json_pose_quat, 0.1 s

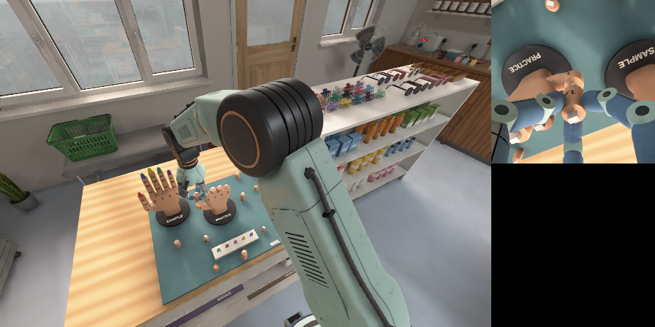R 511 138 159, -2 1 -100, 84 54 -2, 16, tips 0 -16 146, 14 9 146, -13 8 145. Base. Camera 47 174 712, 66 -32 -68, -44 -90 0
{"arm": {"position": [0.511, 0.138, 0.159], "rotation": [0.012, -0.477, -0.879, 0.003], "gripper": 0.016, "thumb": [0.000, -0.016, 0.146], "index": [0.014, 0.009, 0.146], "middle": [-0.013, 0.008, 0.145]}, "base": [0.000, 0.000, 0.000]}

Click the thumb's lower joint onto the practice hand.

{"arm": {"position": [0.511, 0.138, 0.147], "rotation": [0.012, -0.473, -0.881, 0.002], "gripper": 0.001, "thumb": [0.000, 0.000, 0.138], "index": [-0.005, -0.004, 0.134], "middle": [0.006, -0.001, 0.134]}}
